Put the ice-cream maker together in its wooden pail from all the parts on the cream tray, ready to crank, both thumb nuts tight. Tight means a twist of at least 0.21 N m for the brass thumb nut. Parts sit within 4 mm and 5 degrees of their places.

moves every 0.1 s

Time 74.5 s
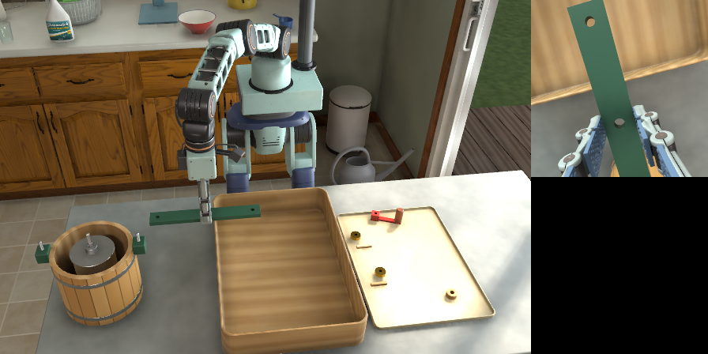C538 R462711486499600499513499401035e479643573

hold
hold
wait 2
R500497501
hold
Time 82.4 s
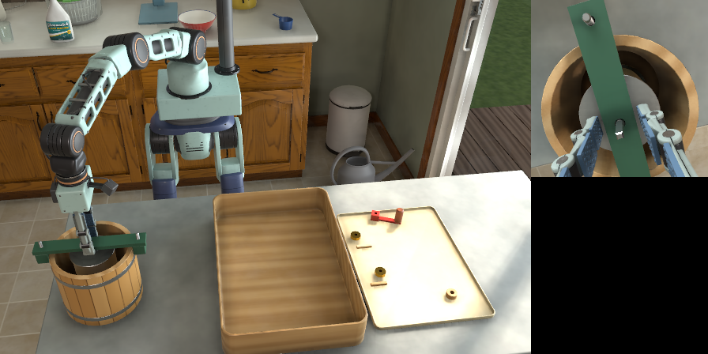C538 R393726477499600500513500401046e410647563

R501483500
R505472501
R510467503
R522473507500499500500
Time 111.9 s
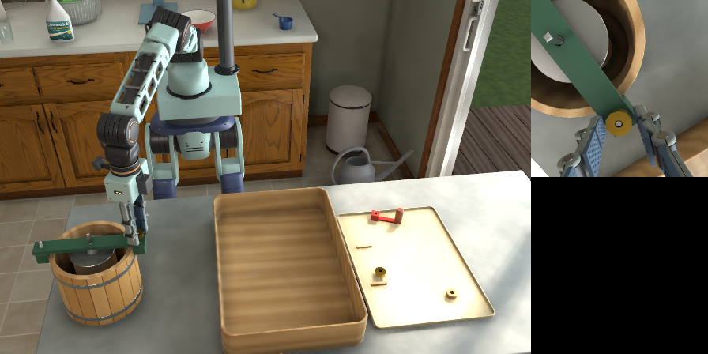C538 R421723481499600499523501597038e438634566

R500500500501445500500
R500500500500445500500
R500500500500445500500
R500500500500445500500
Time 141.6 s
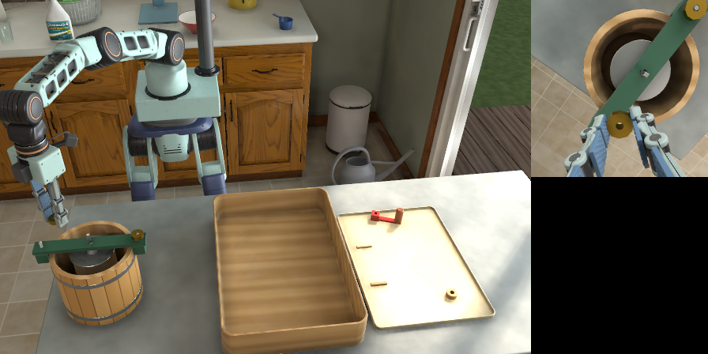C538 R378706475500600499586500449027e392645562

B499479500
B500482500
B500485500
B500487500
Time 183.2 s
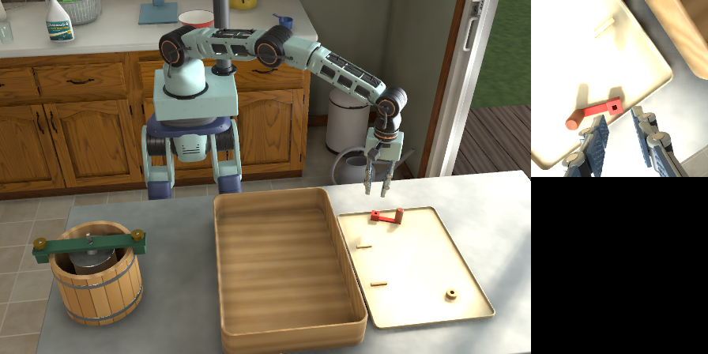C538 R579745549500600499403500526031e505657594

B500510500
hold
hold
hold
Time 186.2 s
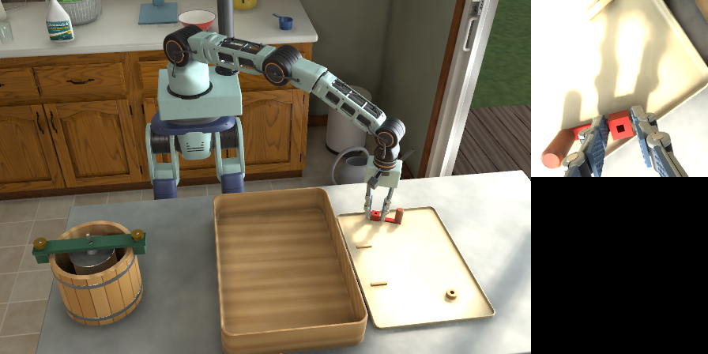C538 R580769550500600499403500526028e510671593

hold
hold
hold
hold
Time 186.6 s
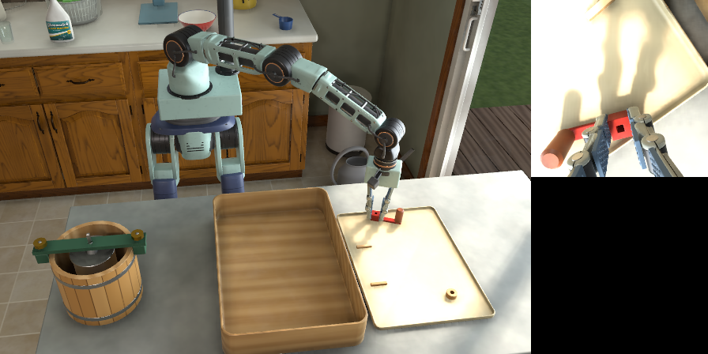C538 R580769550500600499403500526023e510671593

R500498500
R500491500
R499481499500499500500
R494466497500496500500
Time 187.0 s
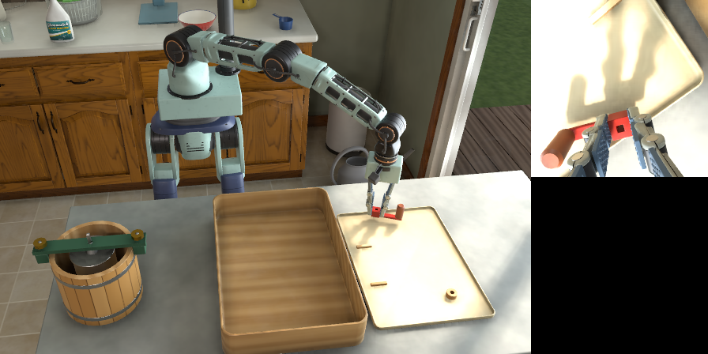C538 R580765549500600499403500525023e509668594

R487456495500492500500
R479451492500488500500
R472455489500486500500
R463465485501486500500
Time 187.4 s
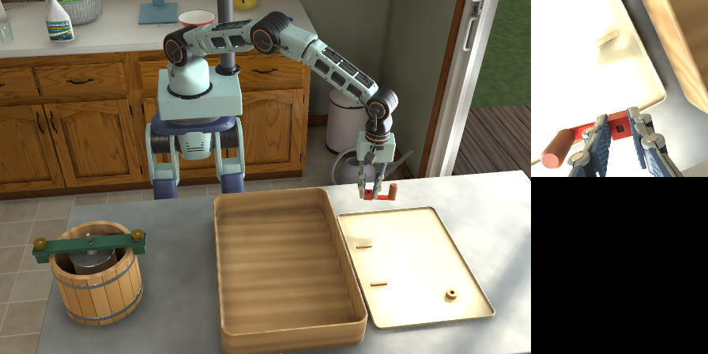C538 R570743545501600498400501506023e501646592

R456477483501486501500
R452484481500486501500
R451486480500485501500
R451487480500486500500
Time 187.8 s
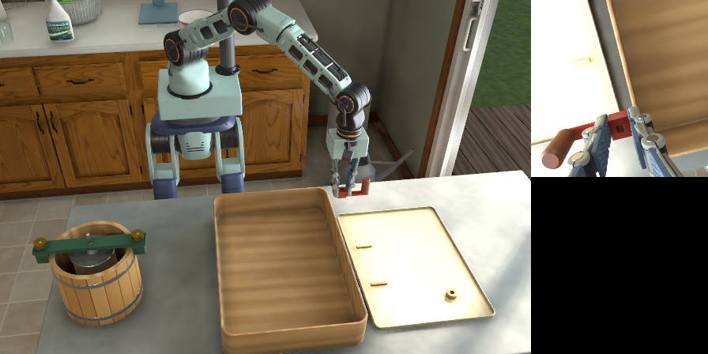C538 R548736537500600499401500484023e487631588

R451488480501486500500
R450488480501485501500
R451488479500486501500
R451487480500486500500e466485493
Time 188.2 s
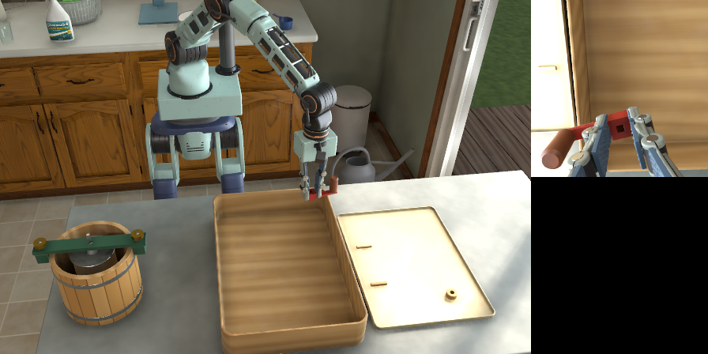C538 R526731528500600499407500463023e473622585

R451487481500486500500e466487493
R450488480500486501500
R450488479500485501500
R450488480501485500500
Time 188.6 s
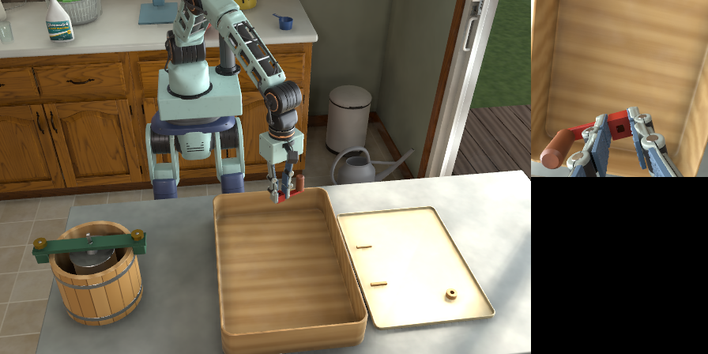C538 R507726521500600499416499445023e458616583

R450487480500486500500
R451488480500486500500
R451488480500485501500
R451488480500485501500
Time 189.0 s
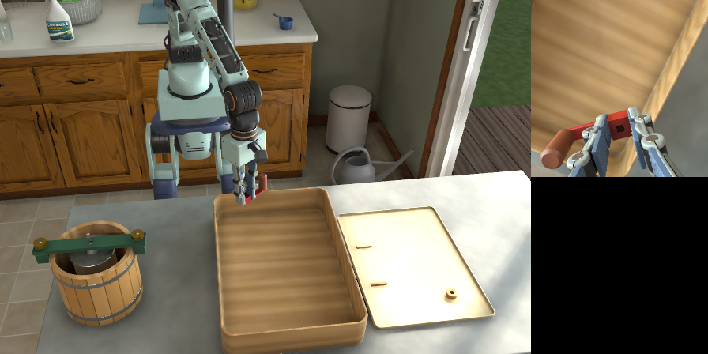C538 R482720511500600499433499426023e446614582

R450488480500486500500
R450488480500486500500
R450488479500485501500
R451488480500485501500
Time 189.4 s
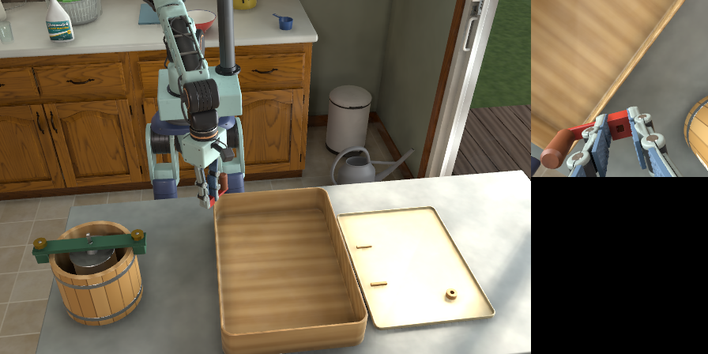C538 R462716504500600499448499414023e435614581

R451488480500486500500
R450489480500486500500
R450490480500485500500
R450490480500485501500
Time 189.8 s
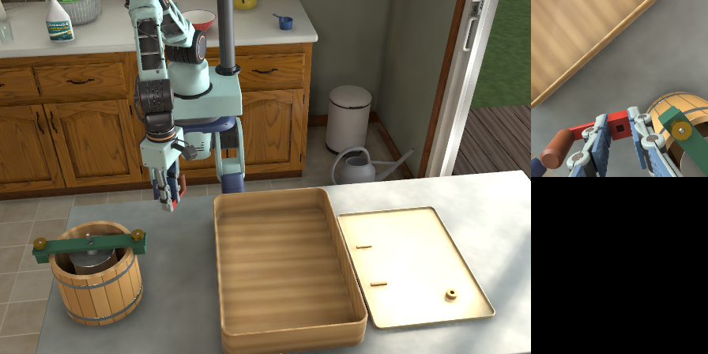C538 R437710494500600499471499404023e424617579

R451490480499486501500
R450491479499486500500
R450491479500486500500
R449491479500485501500
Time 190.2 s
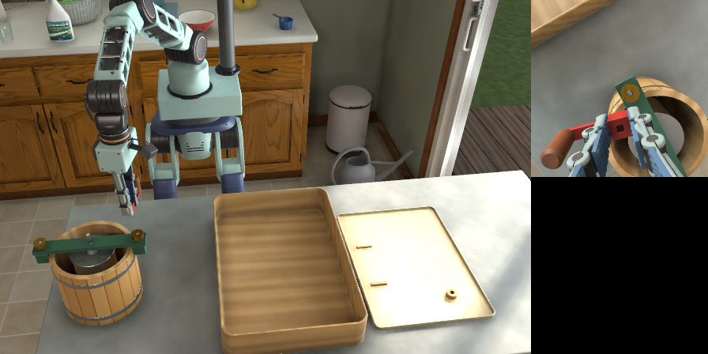C538 R417706486500600499490499400023e415625574

R452491480500486501500
R457491482499487501500
R463493484499489501500
R474495489500493501500
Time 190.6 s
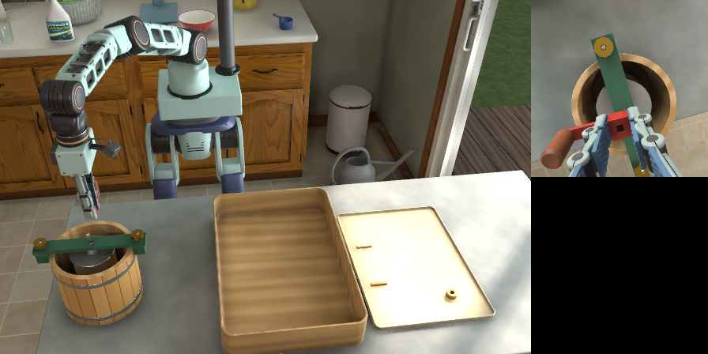C538 R397703478500600499511499401023e411640566

R486498494500496501500
R494498497
hold
R500499500500500500500
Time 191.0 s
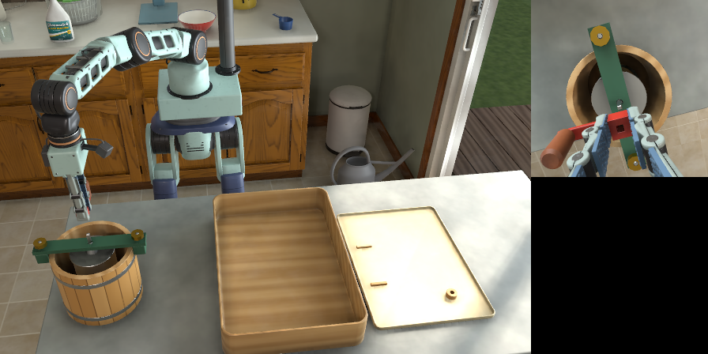C538 R394702477499600499514499401023e411646563

R500500500
hold
R500501500
R500508500501501499500
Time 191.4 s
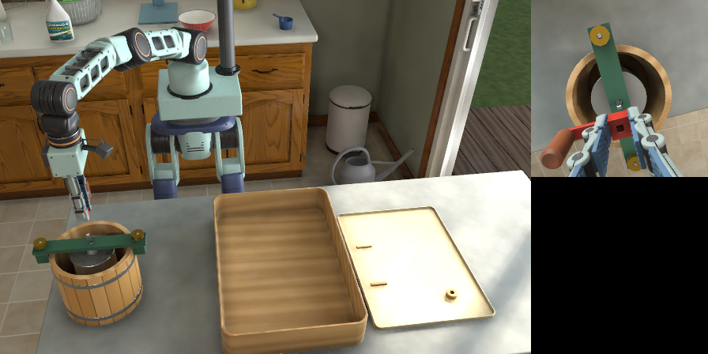C538 R394703477499600499513499401023e411646563

R499517500501502499500
R499524500
R499524501
R500519501
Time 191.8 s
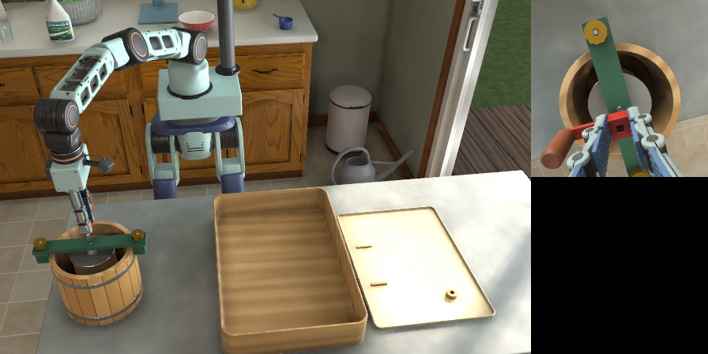C538 R394713477500600500512500401023e409646564

R500512500
R500508500
R500507500
hold
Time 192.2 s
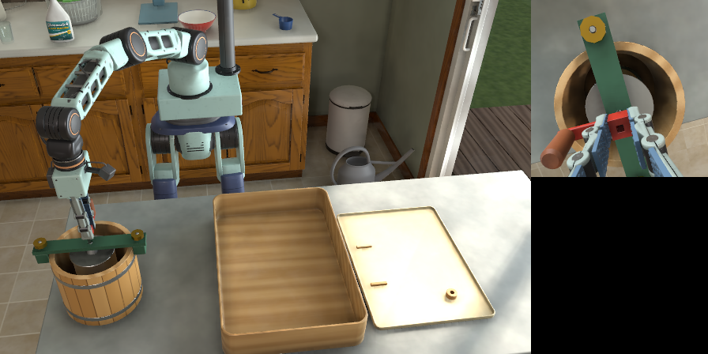C538 R394717477500600499512499401023e408646564

hold
hold
R501503500
R501507500
R500509500
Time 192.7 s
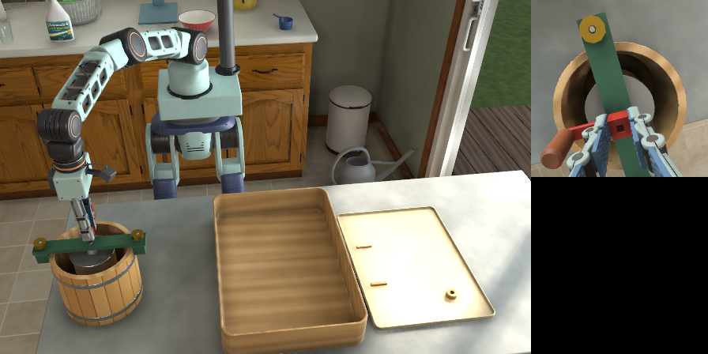C538 R394718477500600499512499401023e408646564

R499508500
R500508501
R500507501
R500503500
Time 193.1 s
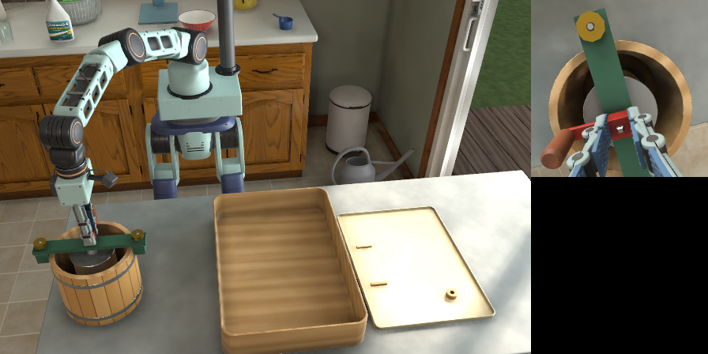C538 R394722477500600499512499401023e407646564

hold
hold
R500500500500500500523
hold
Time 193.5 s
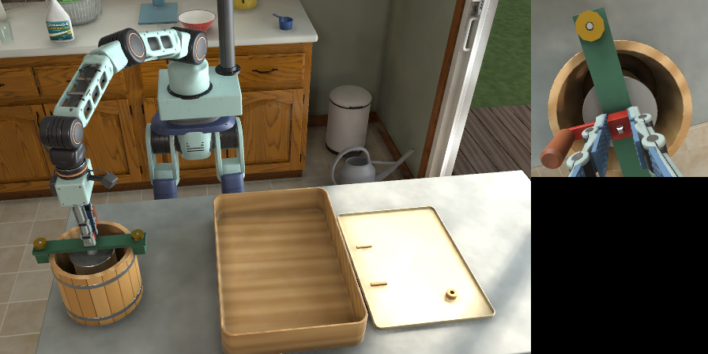C538 R394722477500600499512499401026e407647564

hold
hold
hold
hold
R500497500
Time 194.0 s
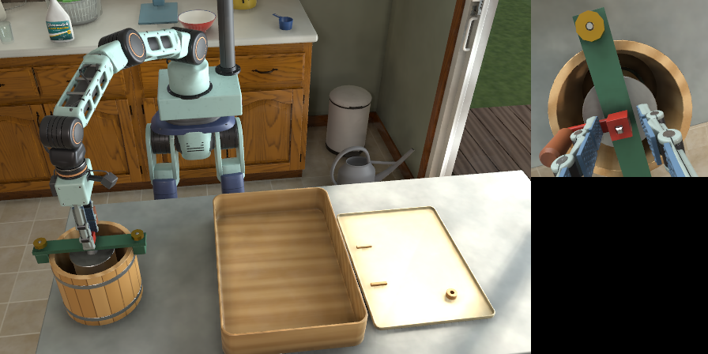C538 R394722477500600499512499401046e407647564

R500492500
R500482500
R500472501
R500468501
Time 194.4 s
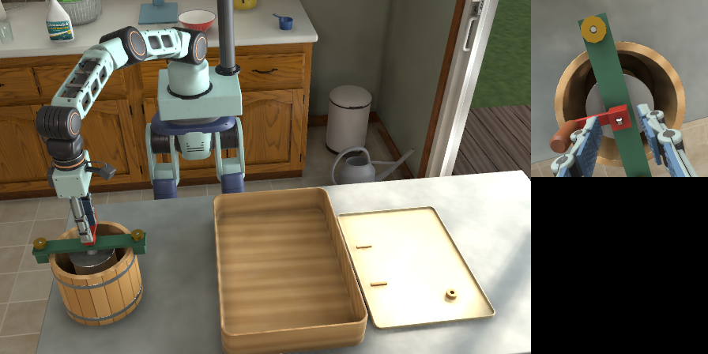C538 R394714477500600499512499401046e408645565

R500469501
R500477501
R500485501
R500493500
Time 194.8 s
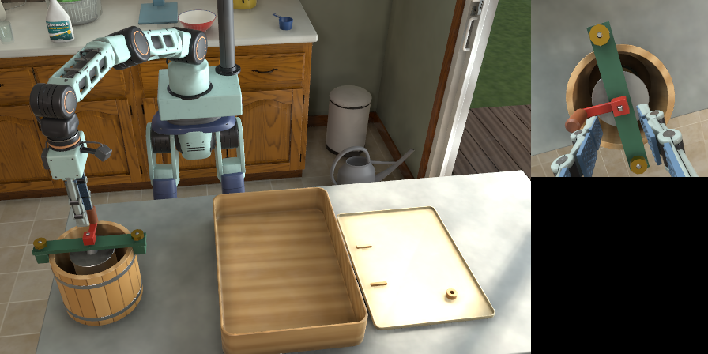C538 R394704478500600499512499401046e410645564

R500497500
hold
hold
B495500500
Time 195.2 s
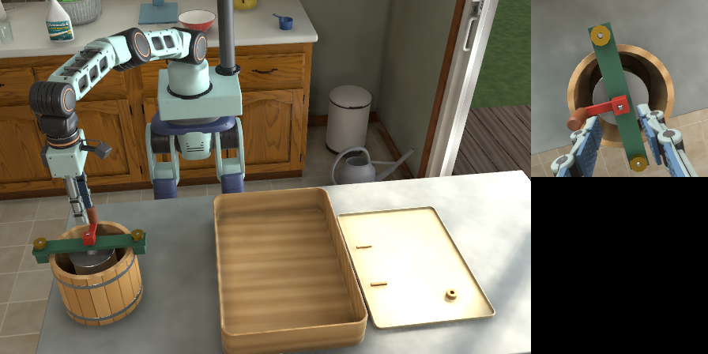C538 R394703478500600499512499401046e411646564

B483500499
B469500499
B460500499
R500499501 B462500499
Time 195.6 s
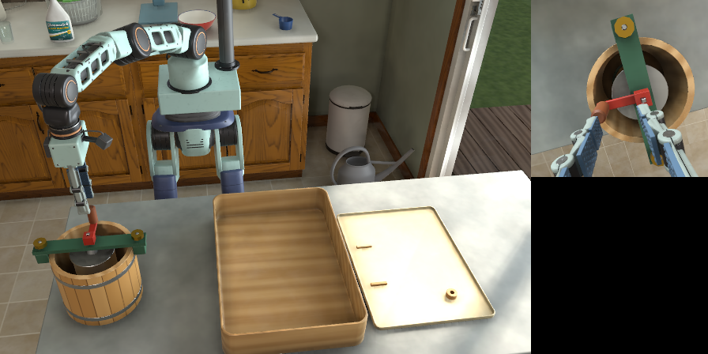C538 R392703489500600499512499401046e409646575

B474500499
hold
hold
hold
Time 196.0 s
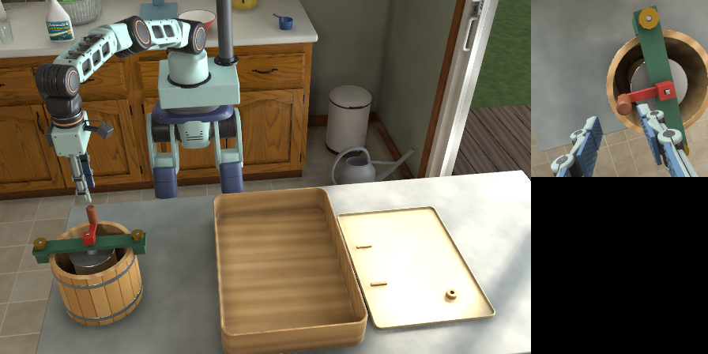C538 R391703496500600499511499401046e408646582

hold
hold
hold
hold
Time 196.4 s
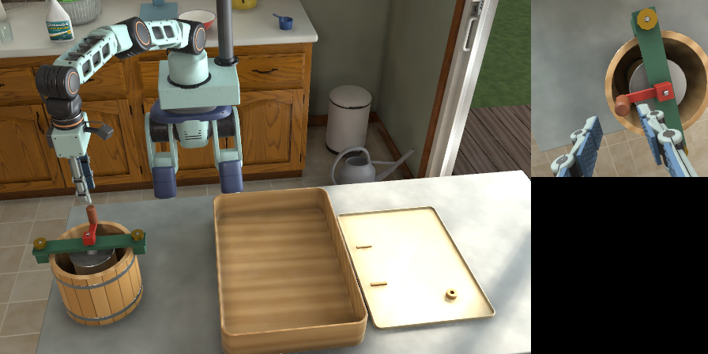C538 R391703496500600499511499401046e408646581

hold
hold
hold
hold
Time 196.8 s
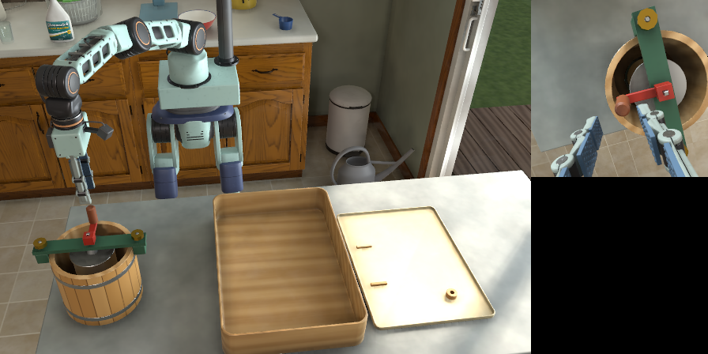C538 R391703496500600499511499401046e408646581

hold
hold
hold
hold
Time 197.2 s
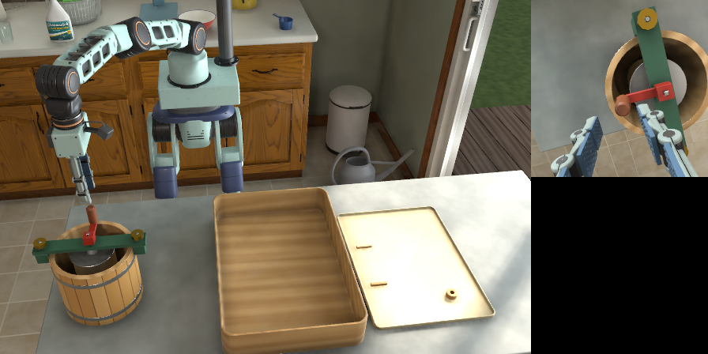C538 R391703496500600499511499401046e408646581

done
